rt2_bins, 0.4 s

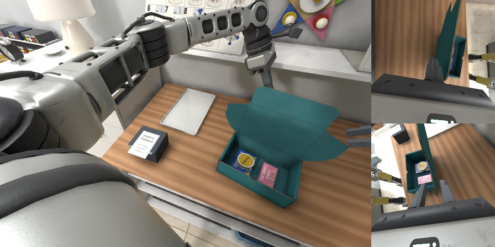R 593 -125 237, -10 70 -71, 99 11 -3, 35. L 598 120 287, 6 -52 -85, -99 -11 0, 0. Base. Head 40 46. Camera 101 52 565, 53 45 -72, 64 -77 0

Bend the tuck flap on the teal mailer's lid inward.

0 127 134 123 128 128 128 174 128 123 128 128 128 128 255 128 128 128 128 128
